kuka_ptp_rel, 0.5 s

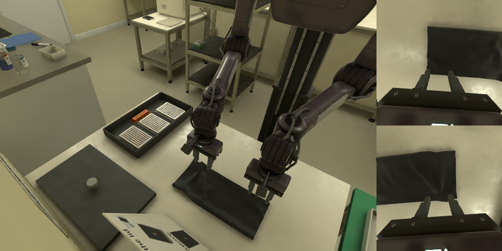R joints 12 -3 -16 71 -3 -83 17, 494 -107 61, 0 0 -100, 3 -100 0, 45. L joints 11 -6 -17 71 20 -83 0, 489 103 62, -1 0 -100, 3 -100 0, 45. Torso joints 925. Base. Camera 902 143 671, -58 -45 -67, -62 79 0

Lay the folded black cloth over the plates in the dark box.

R: PTP_REL {A1 0.59, A2 -0.18, A3 -0.26, A4 -2.38, A5 0.17, A6 1.75, A7 0.10}
L: PTP_REL {A1 0.39, A2 -0.61, A3 0.55, A4 -2.36, A5 -0.45, A6 1.90, A7 0.13}
